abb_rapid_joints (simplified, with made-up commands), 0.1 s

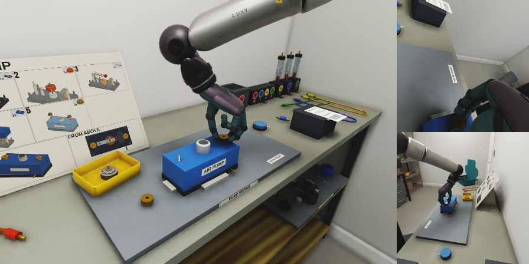R joints 3 94 63 66 97 -101 -1, 520 155 98, 0 0 -100, -45 -89 0, 20, tips 16 29 124, 24 63 126, 7 64 126, -10 41 61, -22 40 55. Torso joints 889. Camera 72 455 369, 80 -41 -45, -43 -90 5
MoveAbsJ [2.8,94.0,63.3,65.9,97.1,-100.9,-0.7], v10, fine, tool0;
g_MoveTo 19.5;
Set_thumb [15.9,28.8,124.1];
Set_index [24.2,62.7,125.8];
Set_middle [6.5,63.9,125.8];
Set_ring [-9.6,41.0,60.6];
Set_little [-21.6,40.3,55.1];
Set_torso [889.1];

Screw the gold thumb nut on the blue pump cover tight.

MoveAbsJ [3.7,89.8,58.1,80.1,83.0,-93.4,-19.0], v600, fine, tool0;
g_MoveTo 26.3;
Set_thumb [15.9,24.8,124.1];
Set_index [24.2,66.3,125.8];
Set_middle [6.5,68.5,125.7];
Set_ring [-9.7,40.7,60.8];
Set_little [-21.4,40.3,55.1];
Set_torso [892.9];
